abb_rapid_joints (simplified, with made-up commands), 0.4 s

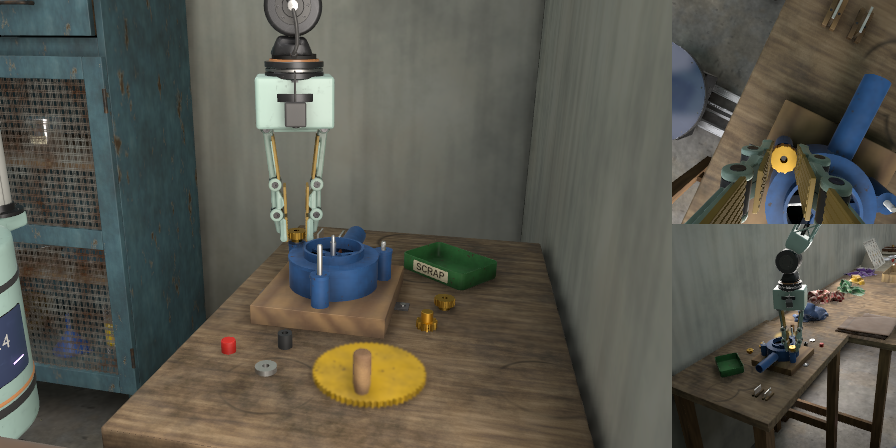R joints -17 25 124 0 31 -92, 597 173 109, 0 0 -100, 95 31 0, 28. Torso joints 30. Base. Camera 877 -734 407, -22 93 -30, 97 23 1
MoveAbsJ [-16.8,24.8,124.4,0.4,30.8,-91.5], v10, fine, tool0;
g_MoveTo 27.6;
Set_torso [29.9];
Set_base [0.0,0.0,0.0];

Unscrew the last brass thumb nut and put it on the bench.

MoveAbsJ [-16.6,24.9,124.2,0.4,31.0,-129.0], v10, fine, tool0;
g_MoveTo 0.0;
Set_base [0.2,0.1,0.0];
